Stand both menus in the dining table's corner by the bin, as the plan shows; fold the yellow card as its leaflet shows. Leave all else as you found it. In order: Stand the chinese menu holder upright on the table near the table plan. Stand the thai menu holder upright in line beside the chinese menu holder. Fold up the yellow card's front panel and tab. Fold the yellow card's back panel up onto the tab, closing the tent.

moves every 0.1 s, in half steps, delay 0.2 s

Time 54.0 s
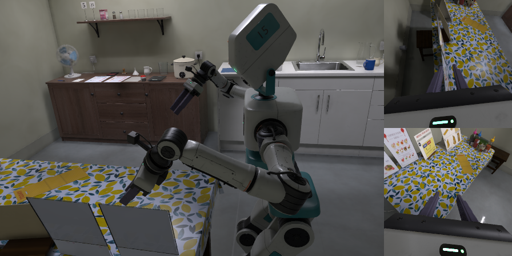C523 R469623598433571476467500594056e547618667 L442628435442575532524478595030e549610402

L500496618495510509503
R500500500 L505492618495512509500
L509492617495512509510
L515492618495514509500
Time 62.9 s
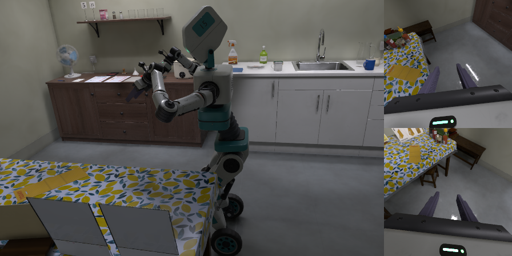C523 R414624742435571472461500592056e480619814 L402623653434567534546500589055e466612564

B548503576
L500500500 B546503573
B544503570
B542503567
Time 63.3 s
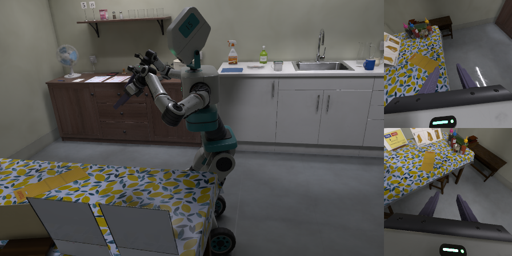C523 R386624717442571459443500582056e442619804 L392623627428567520526500596055e473612555

B540502563
B538502560
B536502556
L500500500 B533501552
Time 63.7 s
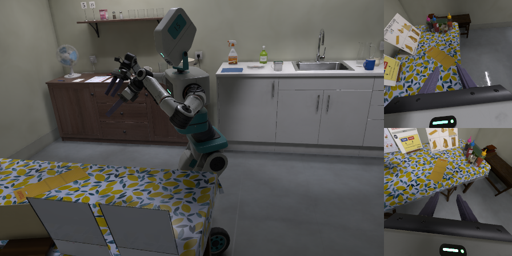C523 R364624687452571448427500568056e401619783 L389623600426567505506500600055e483612547

B530501548
B528501544
B525501540
B522501535
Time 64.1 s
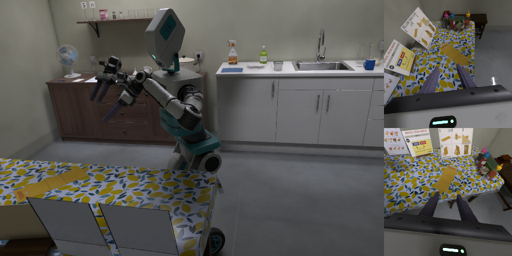C523 R351624661461571441417500556056e372619762 L390623580426567493490500599055e491612541

R499500503 B519501530
B516500526
R501500502 L498500501 B513500521
B510500516
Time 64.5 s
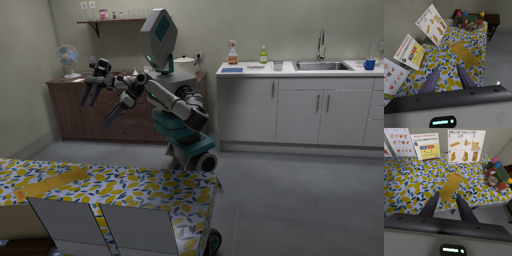C523 R345624642467571437411500546056e355619745 L393623565427567485479500598055e497612539

R501498502 B507500510
B504500505
B505500502
B515500500
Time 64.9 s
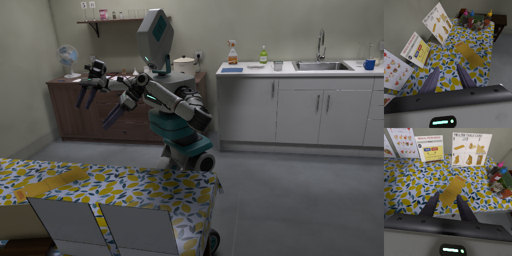C523 R343624633471571436409500542056e348619736 L394623559428567481474500597055e500612538

B527500500
B531500500
B522500501
L502498504
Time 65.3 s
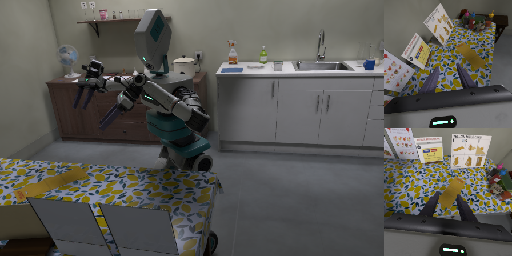C523 R339623630470570435409500542056e343619733 L390622555428566480474500596055e495612534

hold
hold
hold
hold
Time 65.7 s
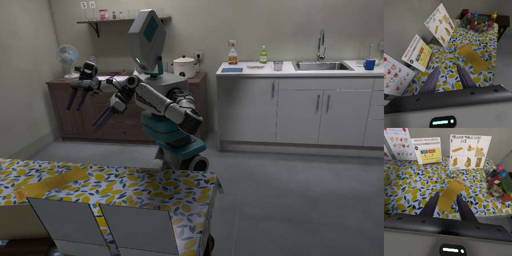C523 R334623626471571435409500541056e338619729 L385622552428567480474500596055e491612531

hold
E498500
E483501
E455502
E422504
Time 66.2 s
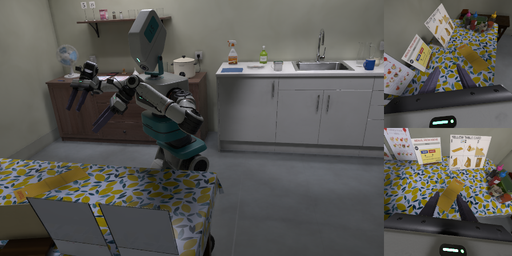C523 R334623626471571435409500541056e338619729 L385623552428567480473500596055e491612531

E397505
E388506
E398505
E426504
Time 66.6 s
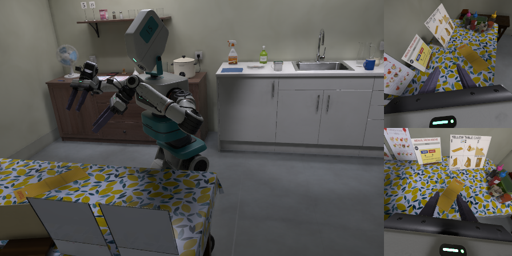C523 R334623626471571435409500541056e338619729 L385623552428567480473500596055e491612531

hold
hold
hold
hold
